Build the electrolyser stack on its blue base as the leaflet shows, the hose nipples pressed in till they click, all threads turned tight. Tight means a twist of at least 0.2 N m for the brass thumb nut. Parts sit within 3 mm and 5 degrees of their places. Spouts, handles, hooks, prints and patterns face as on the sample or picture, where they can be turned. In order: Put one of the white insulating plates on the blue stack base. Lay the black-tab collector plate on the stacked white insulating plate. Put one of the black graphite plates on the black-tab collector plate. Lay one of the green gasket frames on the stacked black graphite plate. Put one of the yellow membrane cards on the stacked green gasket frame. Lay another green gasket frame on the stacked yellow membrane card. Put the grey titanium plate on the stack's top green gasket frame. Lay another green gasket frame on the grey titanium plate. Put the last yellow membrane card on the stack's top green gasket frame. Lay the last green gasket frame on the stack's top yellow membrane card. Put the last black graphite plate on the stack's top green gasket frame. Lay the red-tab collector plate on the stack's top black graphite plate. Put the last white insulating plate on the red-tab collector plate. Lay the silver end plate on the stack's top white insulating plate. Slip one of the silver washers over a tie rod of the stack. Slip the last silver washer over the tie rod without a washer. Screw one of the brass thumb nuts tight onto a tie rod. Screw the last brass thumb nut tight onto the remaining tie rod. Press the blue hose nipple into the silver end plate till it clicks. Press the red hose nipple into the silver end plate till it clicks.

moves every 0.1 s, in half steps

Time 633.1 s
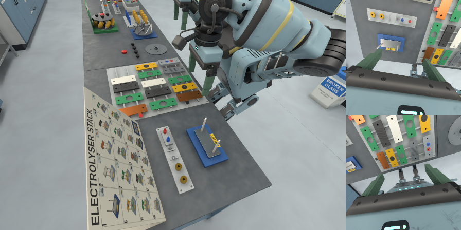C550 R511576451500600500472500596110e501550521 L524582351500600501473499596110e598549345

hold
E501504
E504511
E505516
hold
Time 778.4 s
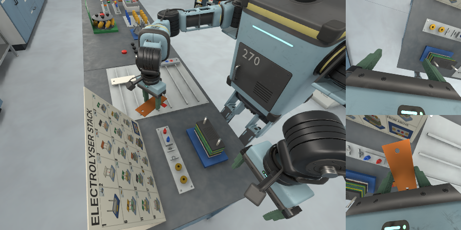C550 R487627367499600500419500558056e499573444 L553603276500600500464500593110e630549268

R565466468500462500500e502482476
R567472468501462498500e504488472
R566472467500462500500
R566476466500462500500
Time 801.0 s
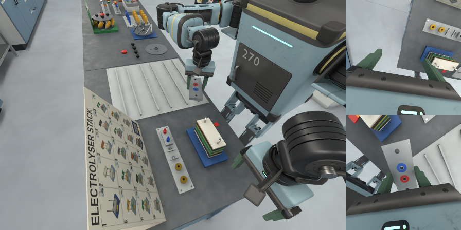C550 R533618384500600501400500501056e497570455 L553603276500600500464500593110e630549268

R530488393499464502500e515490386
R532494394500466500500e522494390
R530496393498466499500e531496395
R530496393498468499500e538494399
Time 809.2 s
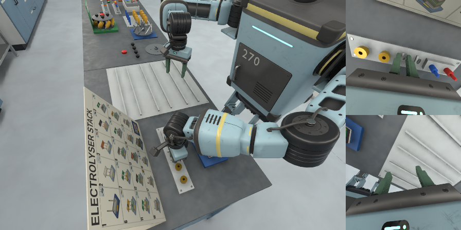C550 R509613405500600499409500540065e500567481 L510656320500600500464500593015e578574296

L500492500
L500478500e502480497
L501454498e505466491
L500428500e508456486
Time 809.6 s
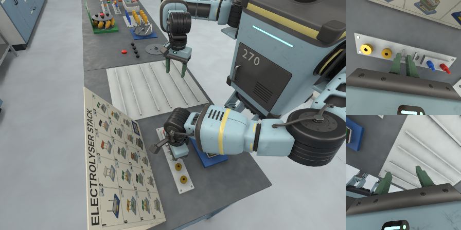C550 R509613405500600499409500540065e500567481 L510649320500600500464500593015e579570295

L511408502e514448480
L524398502e525442473
L544402505e536440466
L568422510e549448459
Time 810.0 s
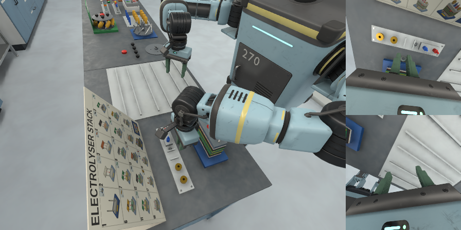C550 R509613405500600499409500540065e500567481 L516629321499600500464500593015e584558289

L588436512
L597446512
L599464513
L591480514
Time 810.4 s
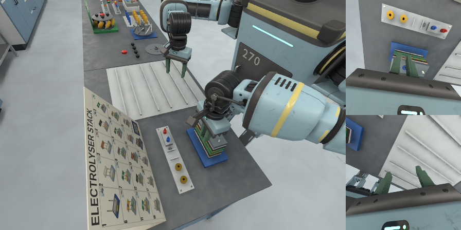C550 R509613405500600499409500540065e500567481 L536619323499600500464500593015e597551280

L577492510e547486474
L560498507
L543502506500500500500
L529504505
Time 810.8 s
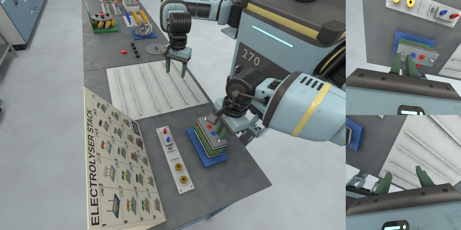C550 R509613405500600499409500540065e500567481 L548618325499600500464500593015e606549275

L520508502
L511510502
L504510500
hold
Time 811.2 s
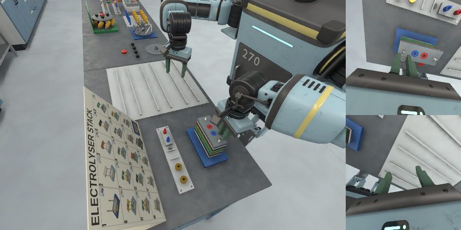C550 R509613405500600499409500540065e500567481 L550620325500600500464500593015e607550274

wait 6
L498502499
L497506498
L497510498
L498512499
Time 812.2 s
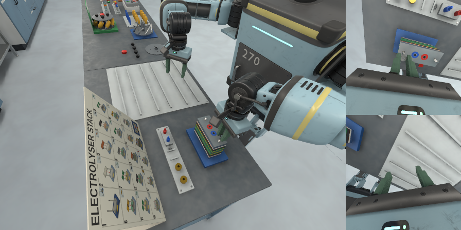C550 R509613405500600499409500540065e500567481 L550621325500600500464500593015e607551274

L500510500
L500510500
L500510500
L500510500
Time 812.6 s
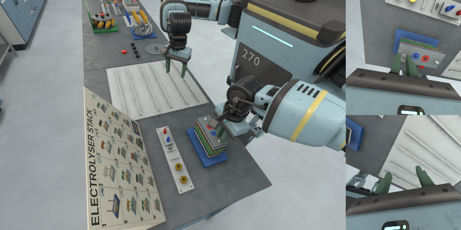C550 R509613405500600499409500540065e500567481 L550623325500600500464500593015e606552274

L500510500
L500510500
L500510500
L500510500
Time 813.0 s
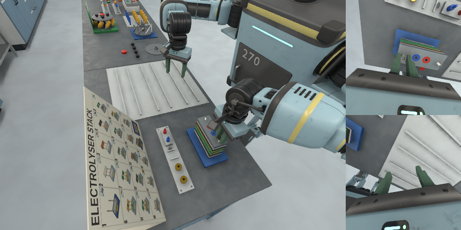C550 R509613405500600499409500540065e500567481 L550626325500600500464500593015e606553274

L500510500
L498508499
L498508499
L500506500
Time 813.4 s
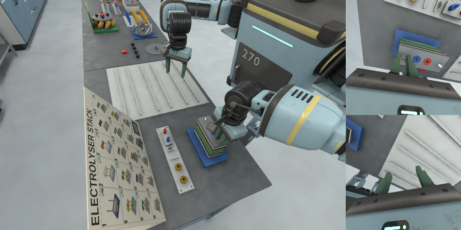C550 R509613405500600499409500540065e500567481 L550628325500600500464500593015e606554274

hold
hold
L500500500500500500510
L500500500500500500509
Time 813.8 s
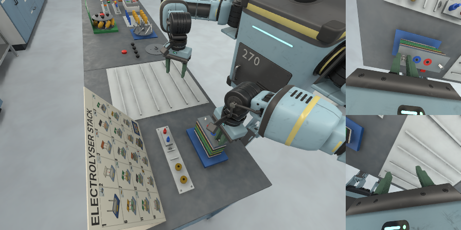C550 R509613405500600499409500540065e500567481 L550628325499600500464500593022e606554274

hold
hold
L500498500
L500484500
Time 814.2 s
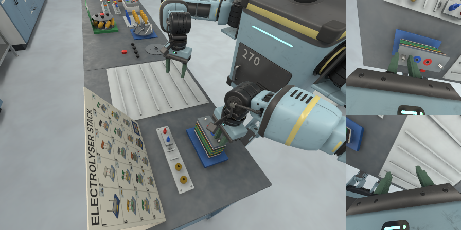C550 R509613405500600499409500540065e500567481 L550627325500600500464500593024e606554274

L495468501500498500500
L469464505500484500500e480476514
L438470510500464500500e454478527
L420482514500442500500e439488537
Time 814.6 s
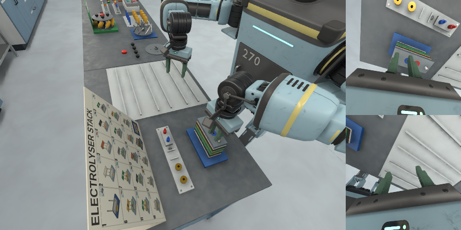C550 R510613405500600499409500540065e500566481 L541621326500600500448500585024e602550277

L413494514500428500500e435498541
R500498500 L410500515500422500500e436502546
L413510514502420501500e437508549
L418522515502420501500
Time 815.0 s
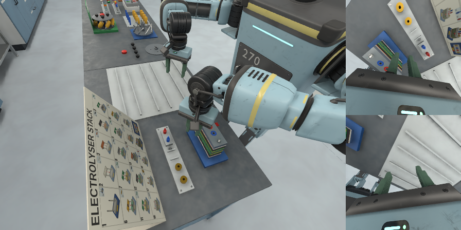C550 R509613405500600499409500540065e500566481 L522621329500600500409500542024e588550287

L423540513500420500500
L434556510499420502500
L447570508499422502500
L465580505501430503500e470542531
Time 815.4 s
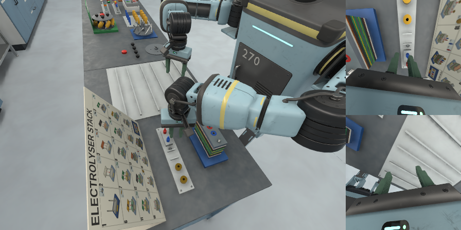C550 R509613405500600499409500540065e500566481 L509634332501600500401501486024e577558297

L477580503499442502500e479540525
L486568501500464500500e487536518
L492554502500486500500
L494538499
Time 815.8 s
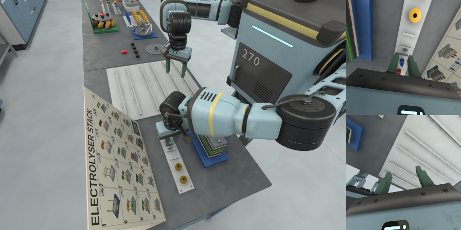C550 R509613405500600499409500540065e500567481 L506647332500600500407500464024e573566302

L497530501
L497522501
L497514501
L498508499
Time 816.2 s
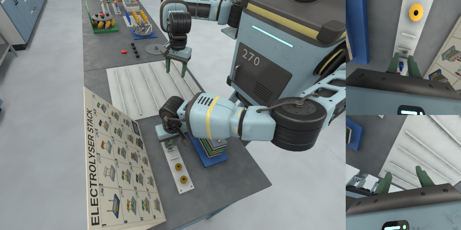C550 R509613405500600499409500540065e500567481 L506652332500600500407500464024e572569303

hold
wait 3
L500502500
L498504496
L498508496
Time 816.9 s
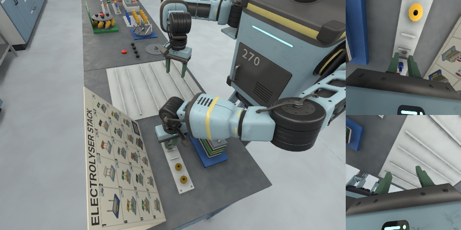C550 R509613405500600499409500540065e500567481 L506652332500600500406500465024e572570303

L499508497
L500508500
L500510500
L500510500
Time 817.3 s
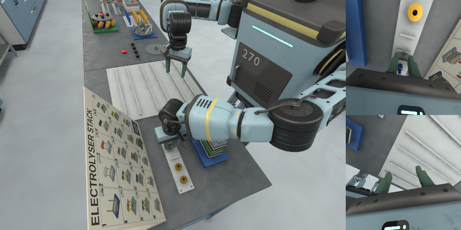C550 R509613405500600499409500540065e500567481 L505654332500600500406500465024e572571304

L500510500
L500510500
L500510500
L500506500
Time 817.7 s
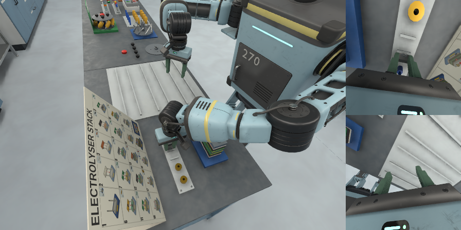C550 R509613405500600499409500540065e500567481 L506656332500600500406500465024e572572304

hold
hold
L498500499502500501488
hold
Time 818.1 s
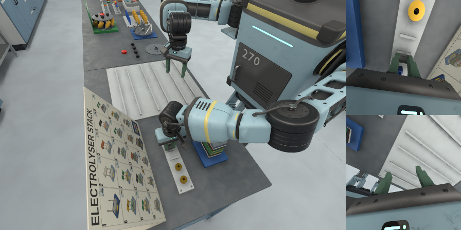C550 R509613405500600499409500540065e500567481 L505656332500600500406500465015e572573304

hold
hold
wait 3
L500492500
L500480500
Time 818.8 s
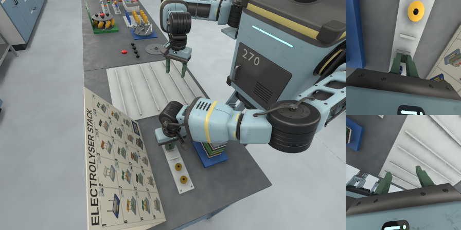C550 R509613405500600499409500540065e500567481 L505655331500600501406500465015e572572304

L500466500
L502456501e502468492
L502436504509508501500e511462481
L505414507521518500500e521464468
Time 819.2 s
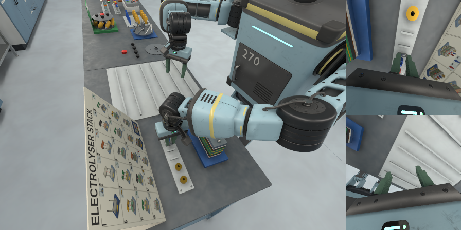C550 R509613405500600499409500540065e500567481 L505644332499600505405501468015e573566301

L517404515531528502500e534470457
L534406525536532502500e542476452
L554414534537534503500
L573432542537534501500
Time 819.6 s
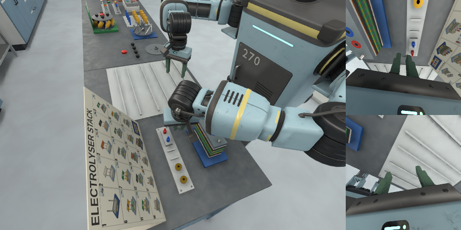C550 R509613405500600499409500540065e500566481 L514624338501595530400504492015e582561291

L582446546537534501500
L586456548536532502500
L582474543534528501500e547518463
L571486537528524500500
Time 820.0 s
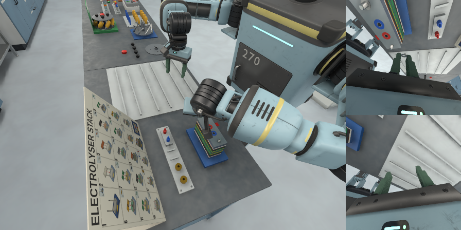C550 R510613405500600499409500540065e500567481 L531616347508585552401501514015e593564282

L555496529517516498500
L540500523509508501500
L528504516
L522508510
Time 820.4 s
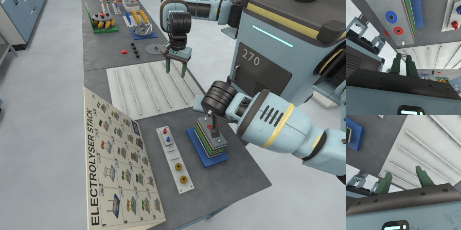C550 R509613405500600499409500540065e500567481 L539616351511582556402499520015e598566278

L513510505
L506510501
L502508501
hold
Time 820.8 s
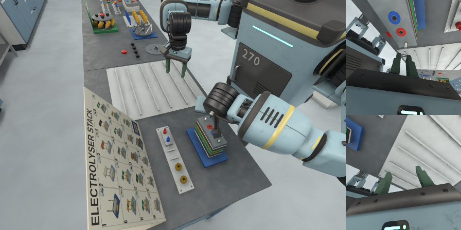C550 R509613405500600499409500540065e500567481 L541618352511582556402500520015e599567278

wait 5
L498502499
L498506499
L498510499
L500512500
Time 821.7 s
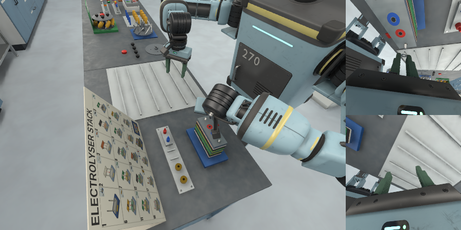C550 R509613405500600499409500540065e500567481 L540619352511582556402500520015e598568278

L500512500
L500510500
L500510500
L500510500
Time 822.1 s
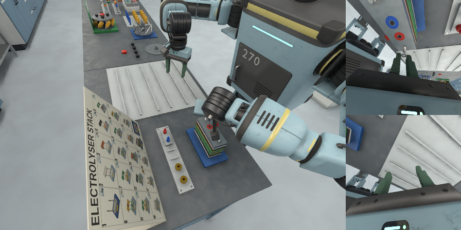C550 R509613405500600499409500540065e500567481 L540621352511582556402500520015e598569278

L500510500
L500510500
L500510500
L500510500
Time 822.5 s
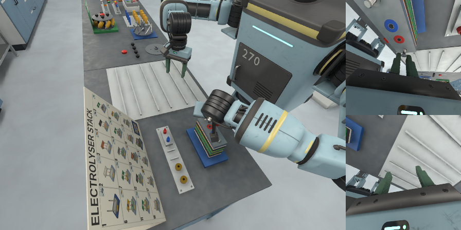C550 R509613405500600499409500540065e500567481 L540624352511582556402500520015e598570278

L500510500
L500510500
L500510500
hold
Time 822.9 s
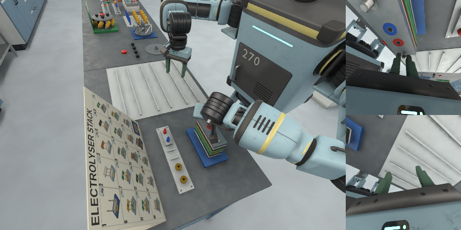C550 R509613405500600499409500540065e500567481 L540626352511582556402500520015e598571278

hold
hold
L500500500500500500510
L500500500500500500509
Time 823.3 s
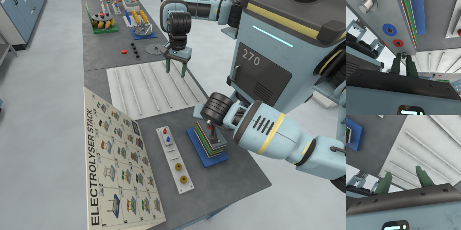C550 R509613405500600499409500540065e500567481 L540626352511582556402500520022e598571278

hold
hold
L500492500
L498476499
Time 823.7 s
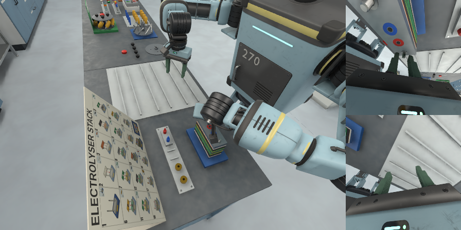C550 R509613405500600499409500540065e500567481 L540625352511582556402500520024e598571278

L489466482497504501500
L473468454491510504500
L456478428481516510500e483466509
L445492412473524514500e475464515
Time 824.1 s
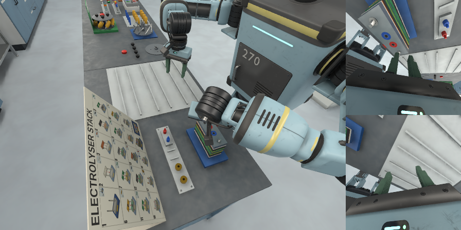C550 R509613405500600499409500540065e500567481 L534619341511588547404497529024e597566279

L441506403468528516512e471472518
L439520402465530517500e470482520
L443538407465530517500e472494521
L449558417465530517500e475504520
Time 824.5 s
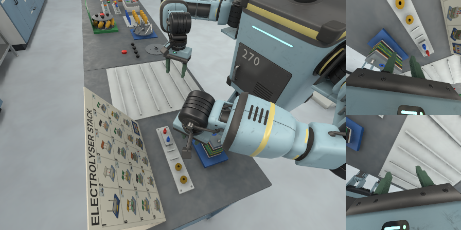C550 R509613405500600499409500540065e500567481 L521625320508597522413496550036e591562283

L461576436468528516500
L472580456470524515500
L482568471477518512500
L491556483486510508500
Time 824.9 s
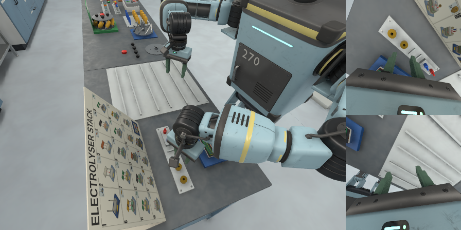C550 R509613405500600499409500540065e500567481 L516640312501600502423499564036e587566286

L495542493494504503500
L496532495
L498522496
L499516497
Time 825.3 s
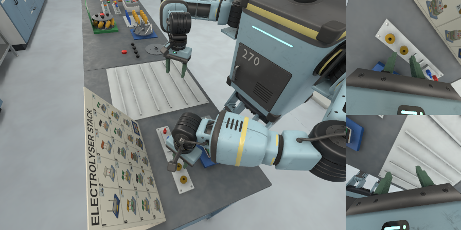C550 R509613405500600499409500540065e500567481 L515646311500600501423500564036e586570287

L498510499
hold
hold
L500500500
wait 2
L498506499500510500500
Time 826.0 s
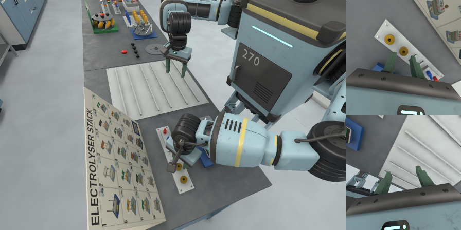C550 R509613405500600499409500540065e500567481 L515647310500600501423500564036e586571287

L498512496500522500500
L498516496500528500500e497502505
L495516497499528502500
L497518498499524502500
